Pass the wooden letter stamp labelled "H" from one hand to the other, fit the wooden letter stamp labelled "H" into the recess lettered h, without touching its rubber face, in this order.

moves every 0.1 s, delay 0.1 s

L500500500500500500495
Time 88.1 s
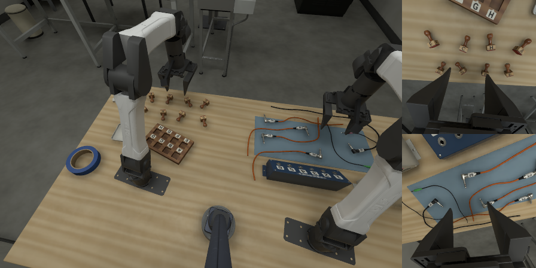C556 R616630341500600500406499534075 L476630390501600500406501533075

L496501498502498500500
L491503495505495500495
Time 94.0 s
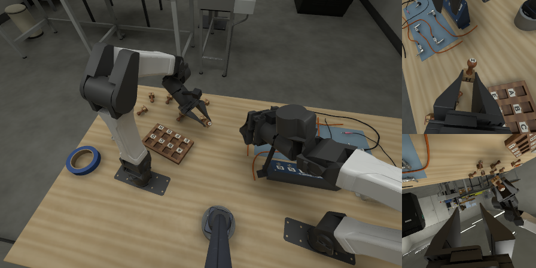C556 R536621338463541583407485466045 L508631350559569460427525436024

R464496487511494512496 L513495491489496495500
R469499497508496510500 L508497494493498497500
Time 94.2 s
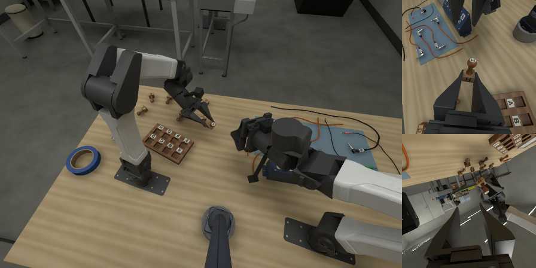C556 R528620335455531584411481459045 L511630348563564456430522432024

R475502505505497507500 L504498498
R485502507
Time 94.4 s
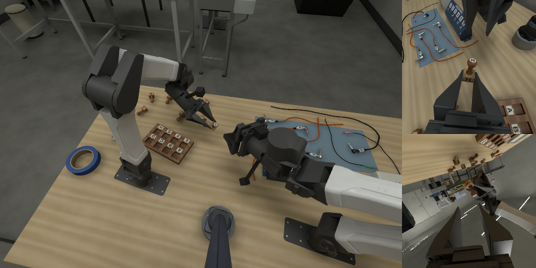C556 R522620333451523584413477455041 L513629346565560454431520430024

hold
hold
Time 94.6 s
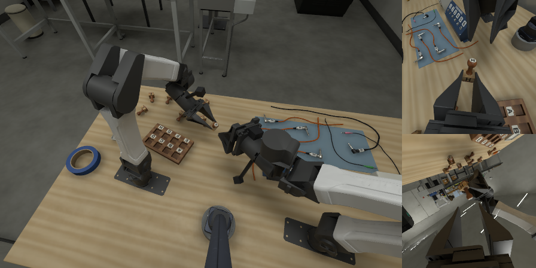C556 R519621335449520584414476454041 L513629346565560453431520430024

hold
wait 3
R493500509501499501497
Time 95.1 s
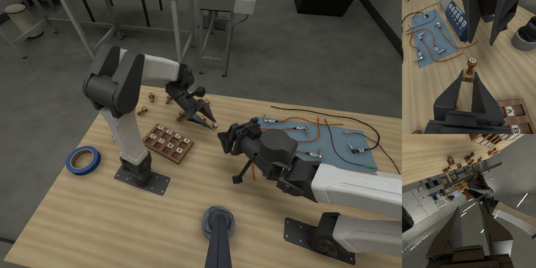C556 R519621335449520584414476454041 L513629346565560453431520430024

R487501517501498502496
R485502522
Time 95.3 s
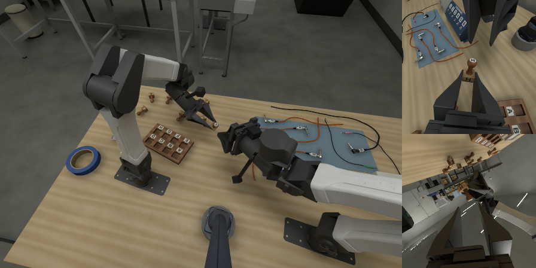C556 R518621336449520584415476454038 L513629346565560453431520430024

R485502523501498501497
R487503520
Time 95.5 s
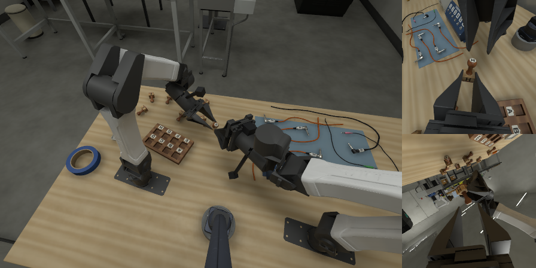C556 R516622340448519583415475453037 L513629346565560453431520430024

R490503516
R494502510
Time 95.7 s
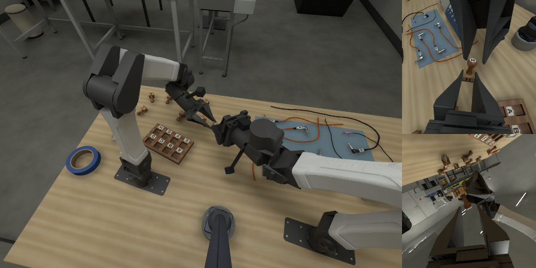C556 R513622344447519583416475452034 L513629346565560453431520430024

hold
hold
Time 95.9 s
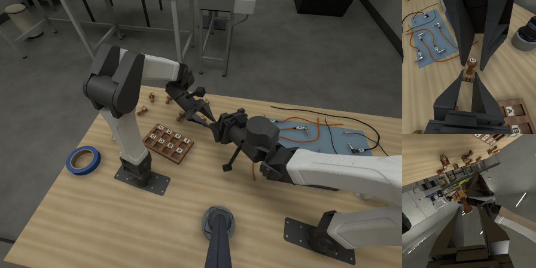C556 R512623346447519583416475452034 L513629346565560453431520430024

hold
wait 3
R499498500501500501479
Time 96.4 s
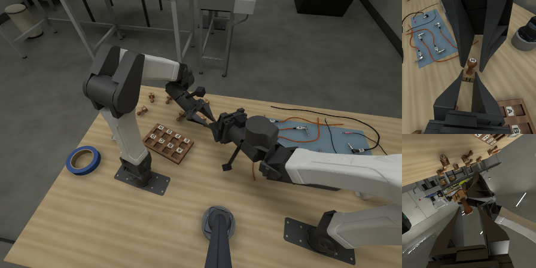C556 R512623346447519583416475452034 L513629346565560453431520430024

hold
R500499501
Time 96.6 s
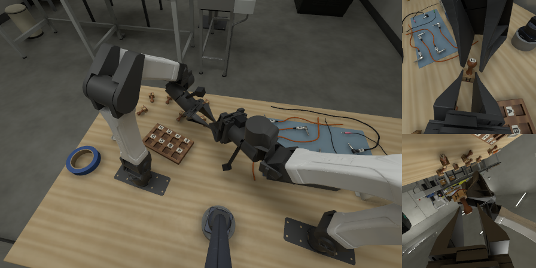C556 R512623346447518583416475452023 L513629346565560453431520430024

R500499501500499500500
R499499500500499500494
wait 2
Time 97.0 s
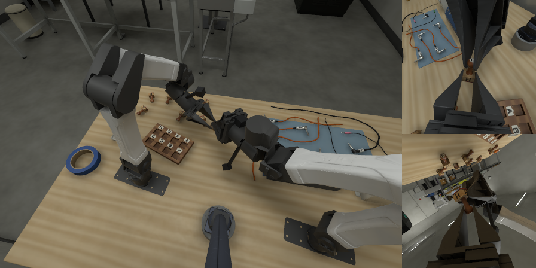C556 R512623347448518583416475452016 L513629346565560453431520430024

hold
L501499500499499499518
hold
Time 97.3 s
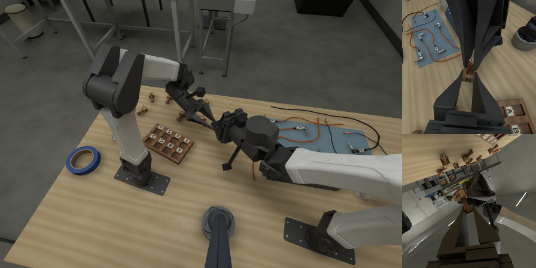C556 R512623346448518583416475452016 L513629346565560453431520430029

hold
hold
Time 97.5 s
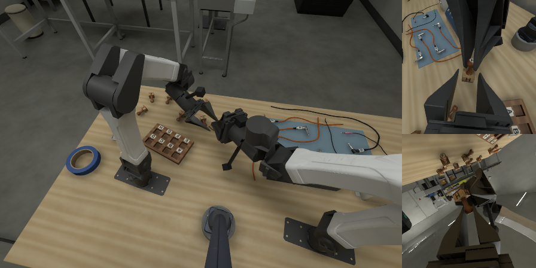C556 R512623346448518583416475452016 L513629346565560453432520430042

L497497505
L488495513500500500500
L476495520502500500500
